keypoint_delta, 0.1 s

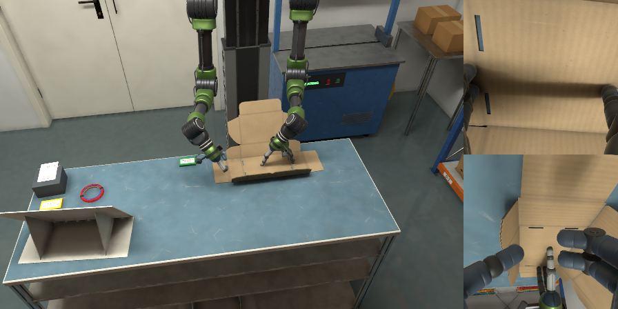R -58 1158 1145, 45 87 21, -35 -4 93, 30, tips 0 -24 129, 12 23 131, -12 23 131. L 188 1239 1239, 1 100 0, -99 0 -14, 126, tips 0 74 146, 12 -73 147, -12 -73 147. Base. Camera 2055, -2 69 72, 100 3 0

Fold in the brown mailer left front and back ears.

R472529538523482483540485479t500500500i500500500m500500500 L502514501510499500488501500t500493503i500509503m500511504 B500500500
